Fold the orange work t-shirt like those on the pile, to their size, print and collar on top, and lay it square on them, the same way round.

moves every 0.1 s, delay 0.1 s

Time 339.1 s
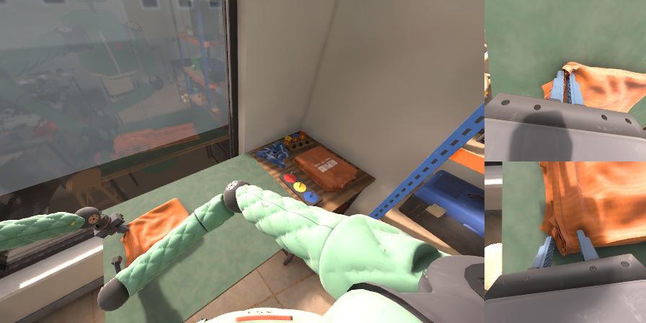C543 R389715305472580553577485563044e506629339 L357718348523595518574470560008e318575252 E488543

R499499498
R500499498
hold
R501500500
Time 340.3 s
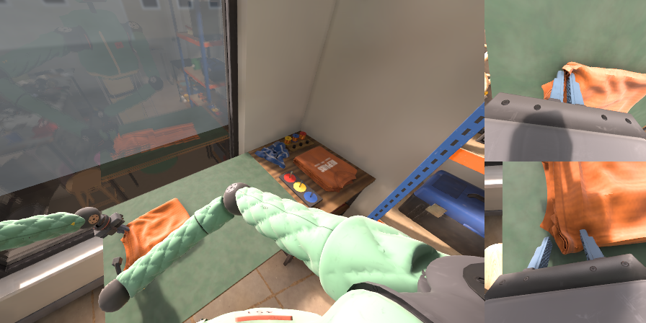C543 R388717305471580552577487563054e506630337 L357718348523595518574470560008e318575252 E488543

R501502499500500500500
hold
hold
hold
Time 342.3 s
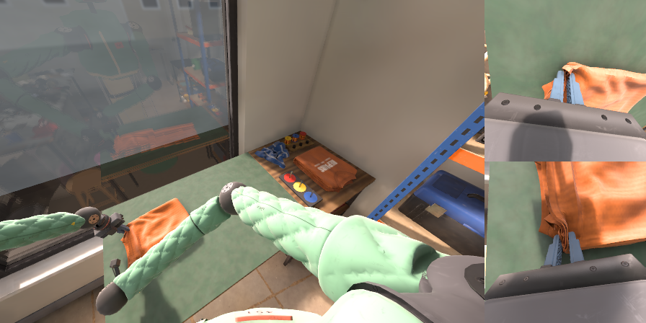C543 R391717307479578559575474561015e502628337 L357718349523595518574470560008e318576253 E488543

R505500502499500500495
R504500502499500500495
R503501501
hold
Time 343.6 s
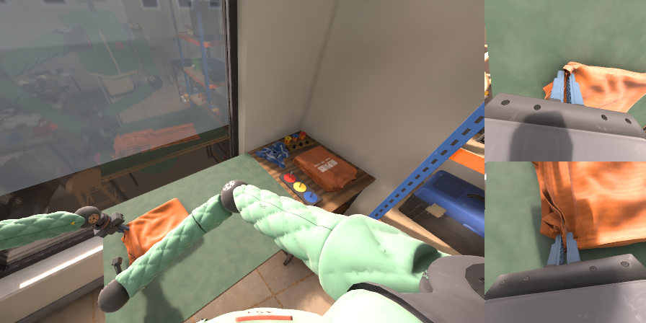C543 R392716308479578559575474561007e504627338 L357717349523596518574471560007e318575252 E488543

R504483502498500503500 L505481502501500502500
R505481502498500503500 L505479502501500502500e500494503
R506479503498500503500 L506477503e500493504
R506478503497500503500 L507476504500500502500
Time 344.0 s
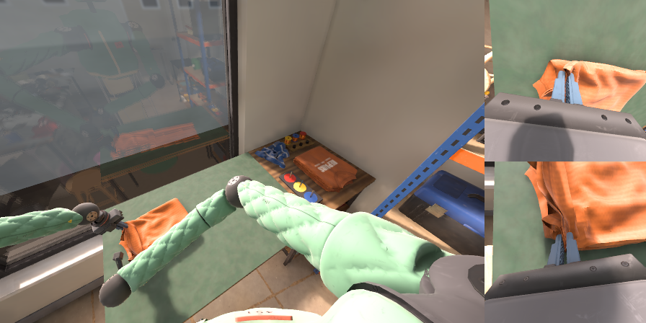C543 R394710309476579556576479562007e508625342 L359710349520596519575472560004e317571250 E488543

R507479505497500503500 L507477504
R508479506498500503500 L508476505500500502500
R508480505498500503500e509491510 L508479504
R508481505498500502500e508490510 L508480504500499502500
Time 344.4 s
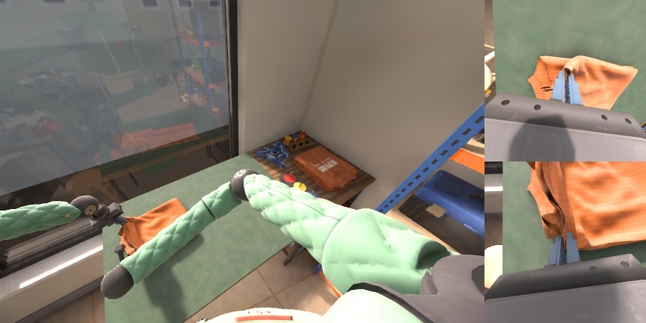C543 R396701311472580553577485562007e513622347 L361701352518596519575474561004e316568249 E488543

R507484504499500502500 L507483504
R506489503499500501500 L507487503500500501500
R504493502 L504492502
L502496500
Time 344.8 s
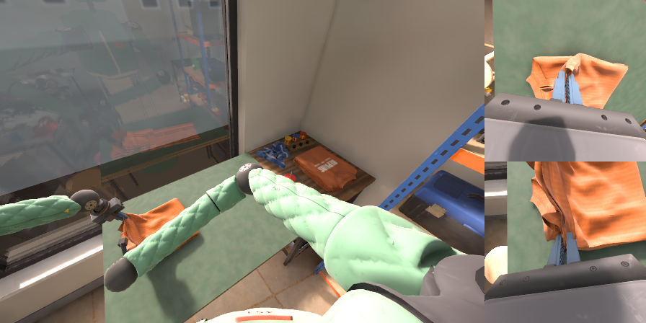C543 R399695313470580551577489563007e517619351 L363694353516597519575476561004e316566248 E488543

R501498499500500501500
hold
hold
hold
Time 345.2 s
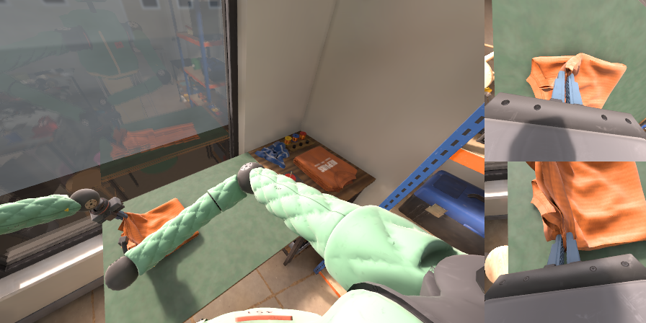C543 R399695314470580551577489563007e518619352 L363694354516597519575475561004e316565248 E488543

hold
hold
L502498499
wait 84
R499503497501500499500 L501501499
R496509495 L501504498
R494515493502500498500 L501508497499500500500
R494518493502500497500 L500510496499500499500
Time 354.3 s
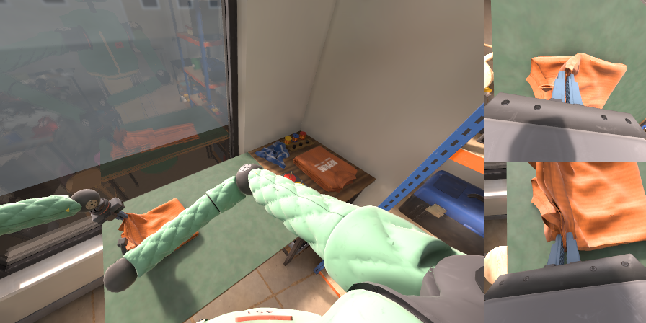C543 R398697313470580552577488562007e516620350 L363695354516597519575475561004e316566248 E488543

R493520492503500497500 L500511496
R493521492503500497500 L500512496499501499500
R495521493503500496500 L500512496
R496520494503500496500 L500513496499500499500e504506513
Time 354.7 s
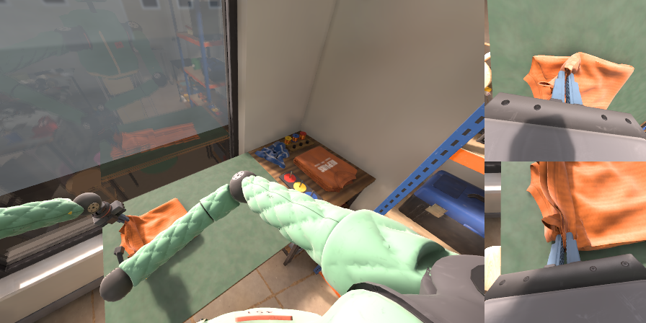C543 R395706310474579555577482562007e510624345 L363700353517597518575475561004e316568250 E488543

R497518496503500497500 L500512496499500499500
R498516496502499498500 L500510497
R499513497502500498500 L501509496499501500500
R500509498502500498500e489502492 L501506497
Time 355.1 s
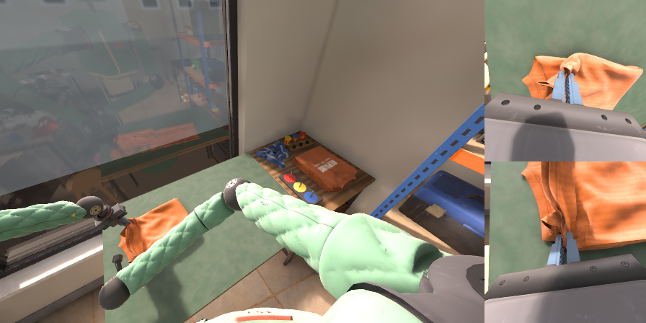C543 R393714309478578558575476561007e506627339 L363706351519597516575475561004e317570253 E488543

R500505498
L501499499
hold
hold
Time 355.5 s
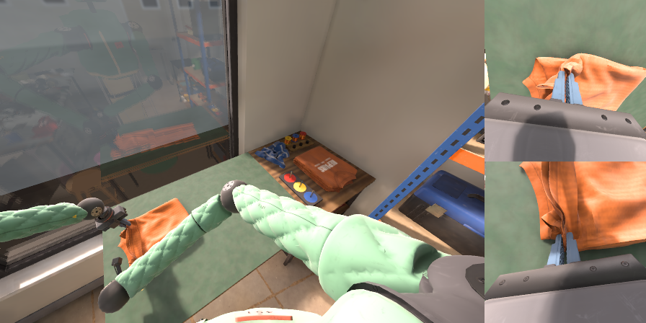C543 R392717308479578559575474561007e503627338 L362708351519597516576475561004e318571253 E488543

hold
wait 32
L499500496
L496503494
L494506492
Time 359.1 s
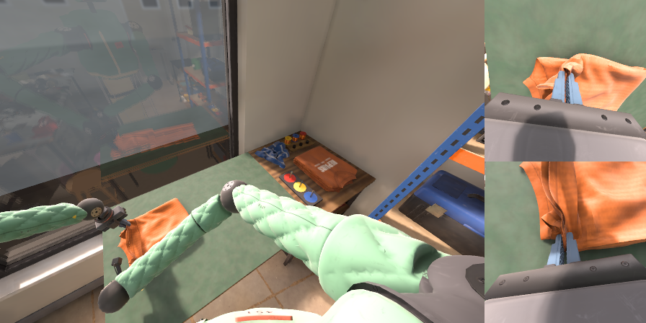C543 R392717308479578559575474561007e503627338 L362709350519597516576475561004e317571253 E488543

L493507492
L494509492
L496510494
L499510496
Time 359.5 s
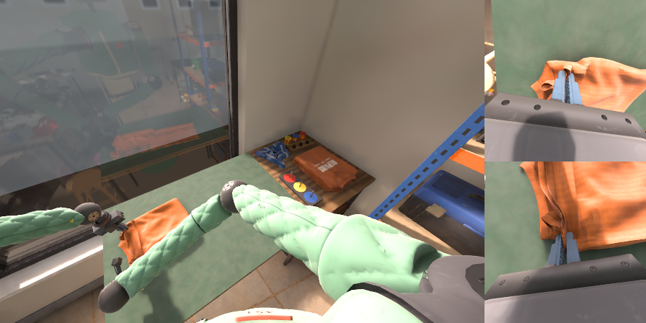C543 R392717308479578560575473561007e503627338 L359713348519597516576475561004e317572252 E488543

L500507497500500500517
L500502497499500501500
L499497496498500503535
L498495495497500504500
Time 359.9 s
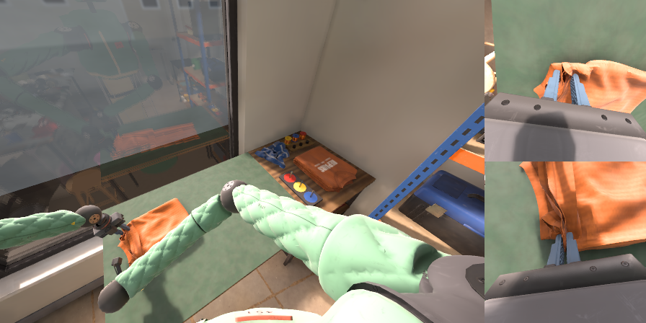C543 R392717308479578559575474561007e503627338 L358715347518597515576476561032e318573252 E488543

L498497494497500504520
L498498495497500503500
L499499495497500503504
L499501495498500503500
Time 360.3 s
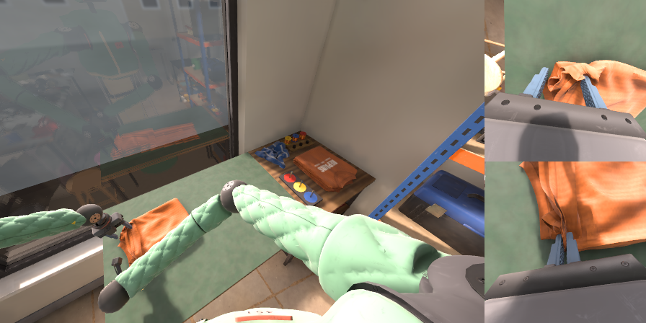C543 R392717308479578560575474561007e503627338 L356715345513599511577483562066e318573253 E488543

L500502496498500503500e503501511
L500504497e504503513
L501505499
L501507498
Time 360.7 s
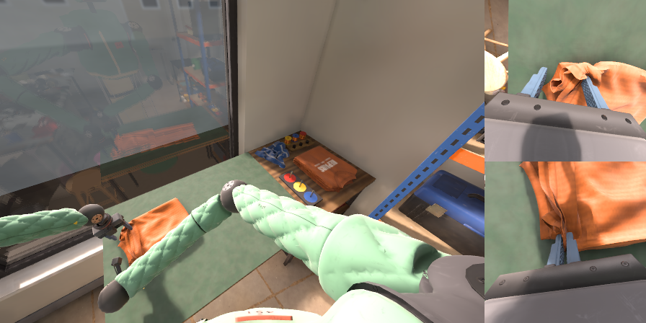C543 R392716308479578560575474561007e503627338 L356717344510599508577487562066e318572255 E488543

L501506499
hold
hold
L501502499
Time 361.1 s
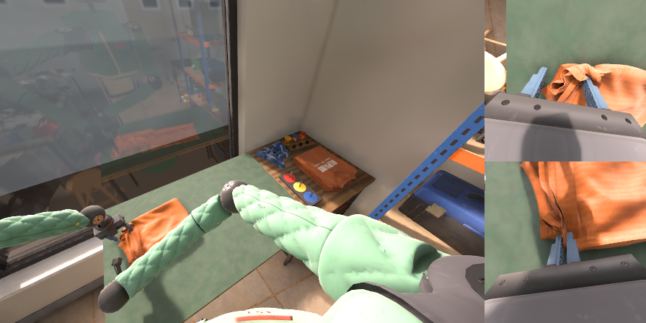C543 R392717308479578560575474561007e503627338 L356718344510599508577487562066e318573256 E488543

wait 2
L500500498498500502500
L497499497497500505500e503507506
L495498495497500504500
L493499493e500508496
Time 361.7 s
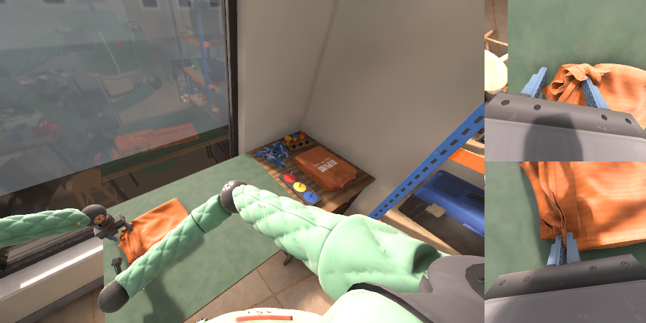C543 R392717308479578559575474561007e503627338 L355718344507600506577490562066e319574257 E488543

L493500492e500507496
L492500492
L491500492
R502500500 L491500492
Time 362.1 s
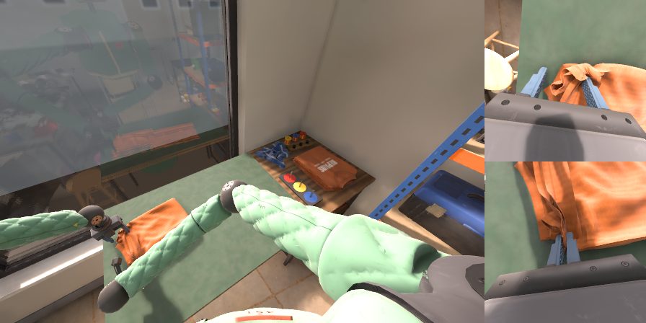C543 R392717308479578560575474561007e503627338 L352718341506600505578492563066e318575253 E488543

L492500492
L493500493
L494500494
L495500495
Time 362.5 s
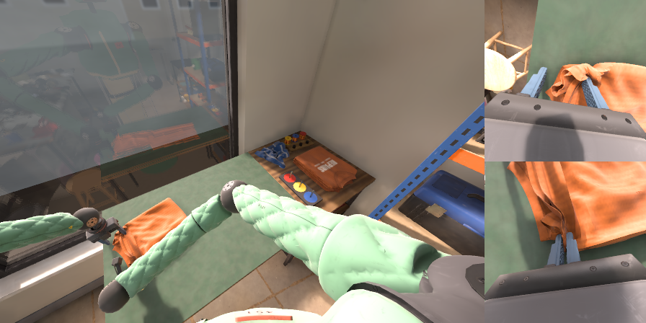C543 R392717308479578559575474561007e503627338 L349718339507600505578492563066e317574250 E488543

L497496495500500500500
L498490496501500499500
L501484498
L504479501
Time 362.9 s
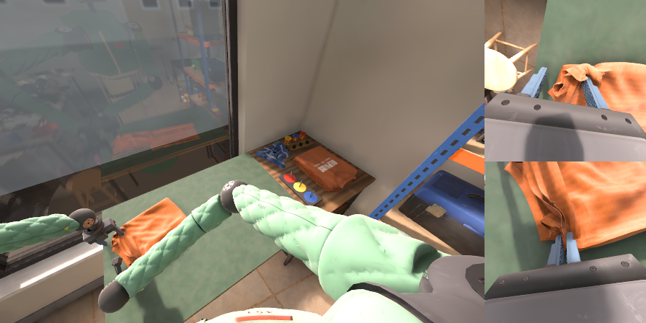C543 R392717308479578559575474561007e503627338 L347717337508600506578491562066e316573247 E488543

L510480506
L514484510
L517491512
L516496511
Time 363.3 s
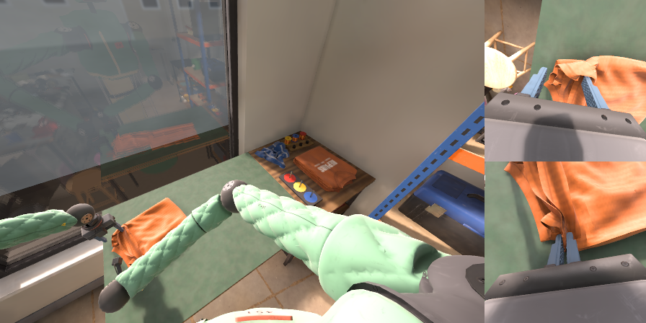C543 R392717308479578559575474561007e503627338 L350710340508600506577490562066e316571246 E488543

L512498507e504503516
Le503501512
hold
hold
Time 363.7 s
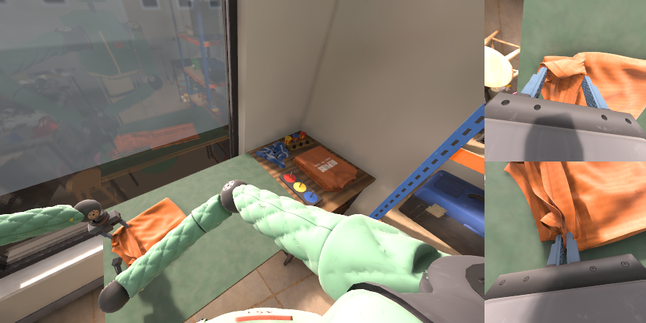C543 R392717308479578559575474561007e503627338 L354709343507600506578491562066e317571250 E488543

hold
hold
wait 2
L497497496500500500496
L493496493500500500490
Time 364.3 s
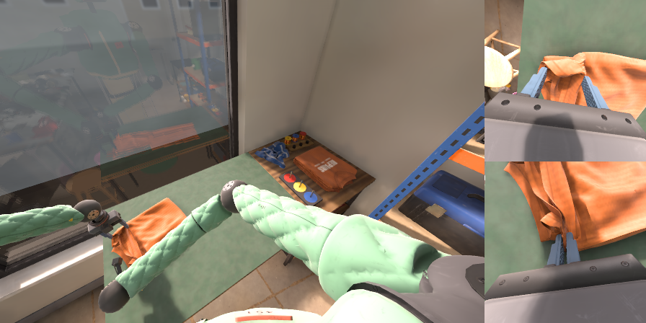C543 R392717308479578559575474561007e503627338 L354709343508600506577490563066e317571250 E488543

L489496489
L488497488500500501492
L489499489
L491501491
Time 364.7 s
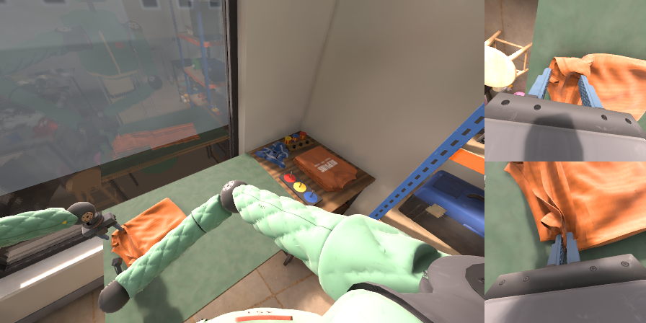C543 R392717308479578559575474561007e503627338 L350709340507600506577491563052e316570246 E488543

hold
L500499498
hold
hold
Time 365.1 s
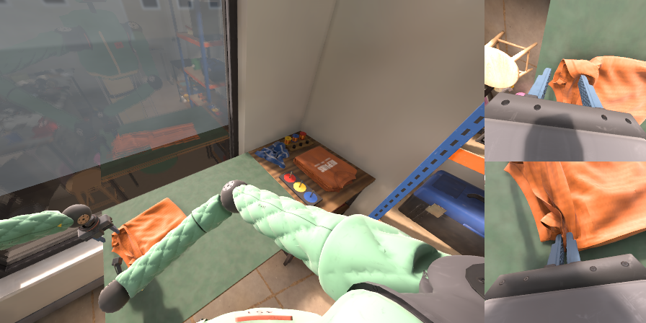C543 R392717308479578559575474561007e503627338 L347709338507600506577491563052e315570244 E488543

L500500501
L498503503
L497506504
L496507505
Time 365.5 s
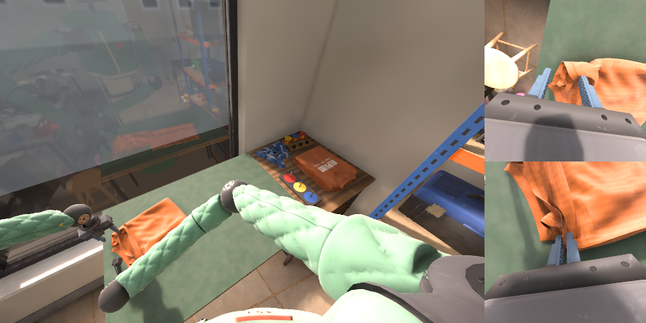C543 R392717308479578559575474561007e503627338 L347711339507600506578491563052e316571245 E488543

L497508504
L499507502
L500506501
L501504500501500500491
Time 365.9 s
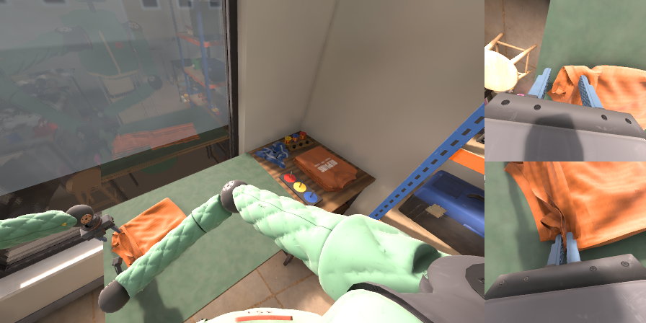C543 R392717308479578559575474561007e503627338 L345714340507600506577491563052e316573247 E488543

L503502500501500499500
L503500501501500499482
L504499502501500498500
L505498502502500498492
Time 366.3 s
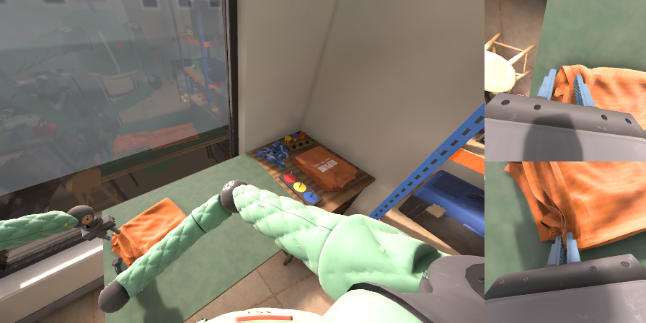C543 R392717308479578559575474561007e503627338 L346716341508599507577489562034e317573248 E488543

L505498502503500497500
L504498501504500496491
L504499501504500494500
L505498502505500494491
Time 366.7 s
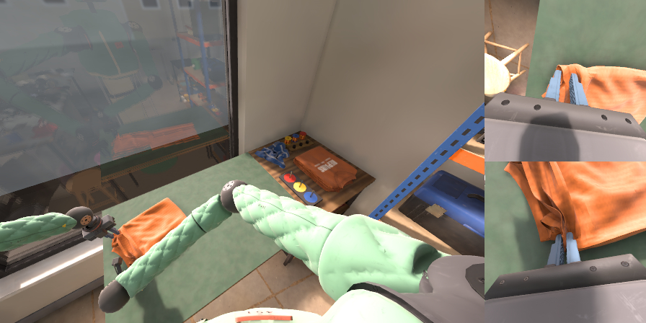C543 R392717308479578559575474561007e503627338 L347716342514598511577482562017e316574247 E488543

L505498503505500495500
L505498502503500497495
hold
L503498501
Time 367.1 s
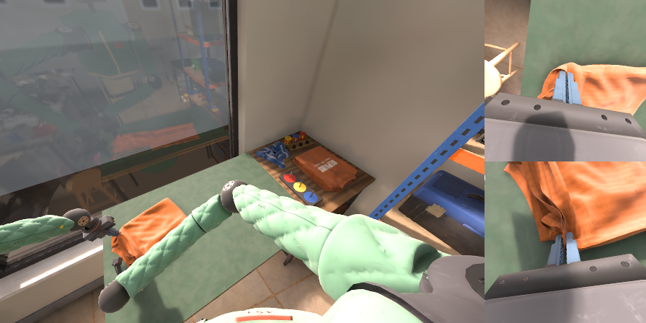C543 R392717308479578559575474561007e503627338 L349716344520597516575474561002e316575245 E488543

L502498500
hold
hold
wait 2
L502495499502500498500
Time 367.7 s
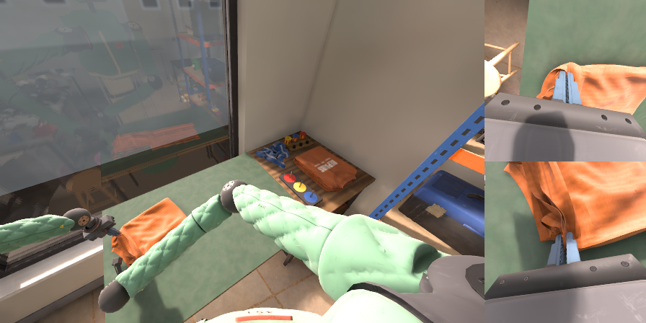C543 R392717308479578559575474561007e503627338 L349716344520597516575474561002e316575245 E488543

L502492499503500497500
L501489499504500496500
L501486499504500495500e499499495
L501485499504500494500
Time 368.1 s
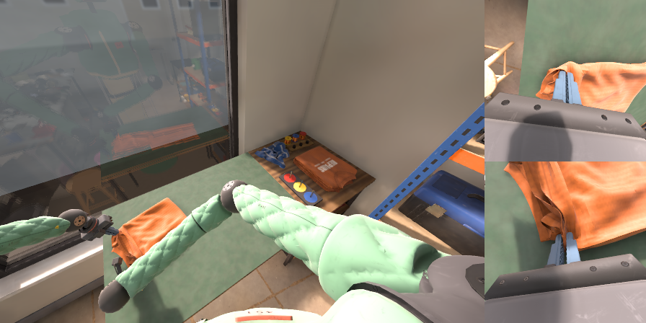C543 R392717308479578559575474561007e503627338 L349713344524595520574468559002e316574242 E488543

L500484500505500493500
L500484499506500493500
L499484499506500493500
L499486499505500493500
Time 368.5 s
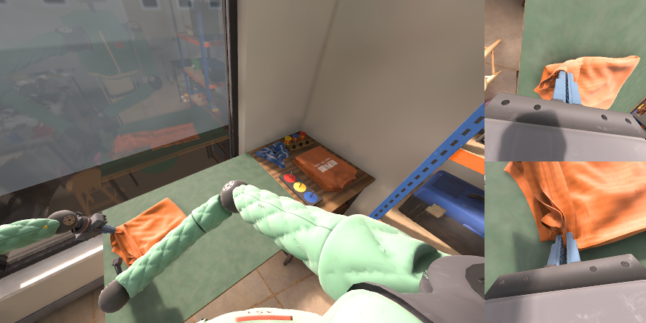C543 R392717308479578559575474561007e503627338 L348707344533590527570457557002e314573236 E488543

L499488500505500494500
L499490499504500495500
L499491499503500497500
L501494499502500498500
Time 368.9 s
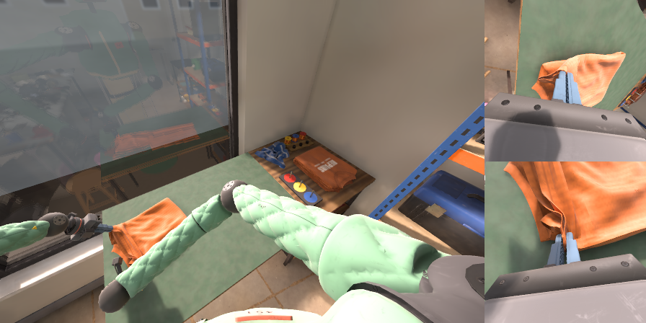C543 R392717308479578559575474561007e504627338 L347703344541585532566448554002e314573231 E488543

hold
hold
hold
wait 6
L499498497501500500500
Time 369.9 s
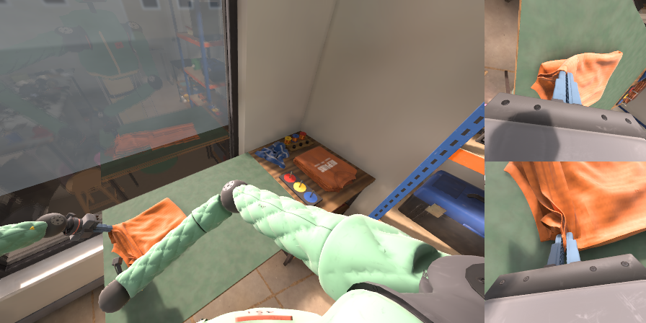C543 R392717308479578559575474561007e504627338 L347702344542585533566447553002e314573229 E488543

L497499494
L495500491501500499500
L495502490501500498500
L495505490501500498500
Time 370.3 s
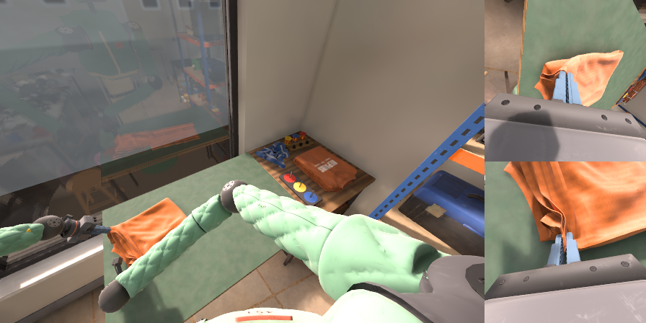C543 R392717308479578559575474561007e503627338 L345703342543584534565445552002e314573228 E488543

L496508492502499498500
L497511494502500498500
L498512496502500498500
L499513498
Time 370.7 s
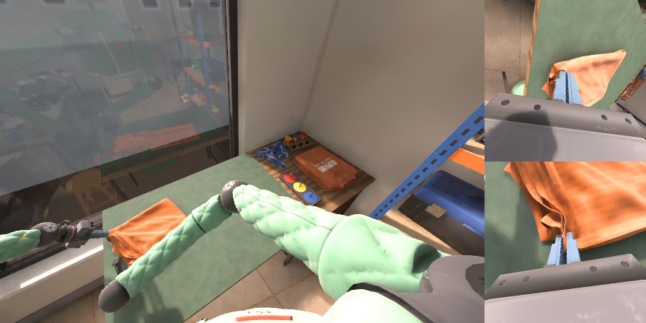C543 R392717309479578559575474561007e504627338 L343708339545581536563442551002e314575226 E488543

L500512499502500499500
L500511501502500498500
L500511501
L500508502501500499500
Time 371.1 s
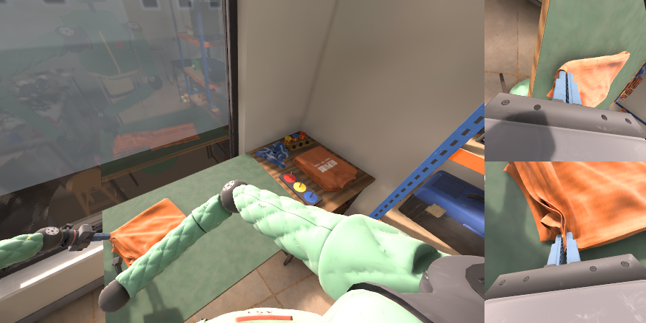C543 R392717308479578559575474561007e504627338 L343713339547579538562439550002e315579227 E488543

L500505502
hold
L501499500500500500510
L501497500500500500506
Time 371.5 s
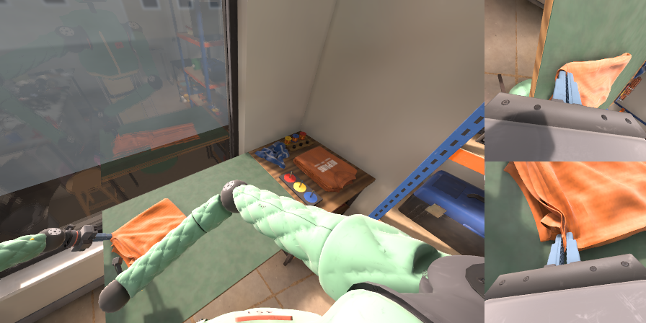C543 R392717308479578559575474561007e504627338 L342716340548579539561438549002e315581229 E488543

L502497501500500500508
L503496501
L503496501500500500512
L503496501
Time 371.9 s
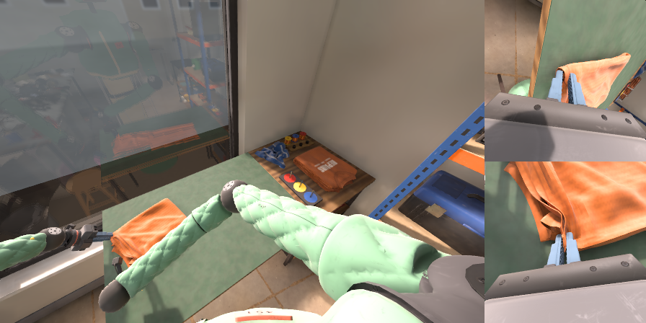C543 R392717309479578559575474561007e504627338 L343715340548579539561438549018e315581229 E488543

L503496500
L501493498
L497490496
L495486494
